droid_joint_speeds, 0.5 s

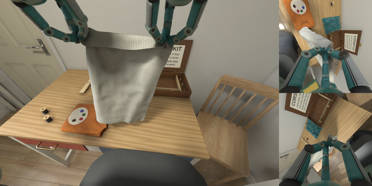R joints 145 17 -83 103 -106 120 48, 372 -22 489, 53 0 -85, -85 0 -53, 0, tips 0 -4 147, 10 7 147, -6 4 147. L joints 136 42 -71 114 -125 144 41, 373 192 489, 53 0 -85, 80 34 50, 2, tips 0 7 147, 8 -7 146, -9 -5 147. Torso joints 313. Base. Camera 107 8 553, 73 8 -68, 11 -99 0

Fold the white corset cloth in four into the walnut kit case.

[0.00, 0.00, 0.00, 0.00, 0.00, 0.00, 0.00, 0.90, 0.000, 0.000, 0.000, 0.000, 0.000, 0.000, 0.000, 0.000, 0.000, 0.00, 0.00, 0.00, 0.00, 0.00, 0.00, 0.00, 0.93, 0.000, 0.000, 0.000, 0.000, 0.000, 0.000, 0.000, 0.000, 0.000, 0.000, -0.014, -0.213, 0.000]
